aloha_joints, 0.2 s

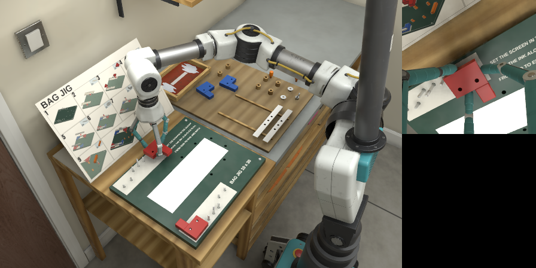R joints 109 9 -91 67 -84 93 33, 625 88 53, 0 0 -100, -91 -42 0, 45, tips 0 -29 199, 24 14 199, -26 15 199. Torso joints 195. Base. Camera 56 705 1004, 36 -57 -73, -85 -53 -1
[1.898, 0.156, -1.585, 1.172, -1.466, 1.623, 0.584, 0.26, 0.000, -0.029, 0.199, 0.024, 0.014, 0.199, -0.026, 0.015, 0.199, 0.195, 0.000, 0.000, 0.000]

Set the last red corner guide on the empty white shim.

[1.888, 0.160, -1.588, 1.176, -1.468, 1.616, 0.583, 0.17, 0.000, -0.020, 0.197, 0.013, 0.007, 0.196, -0.013, 0.006, 0.195, 0.195, 0.000, 0.000, 0.000]
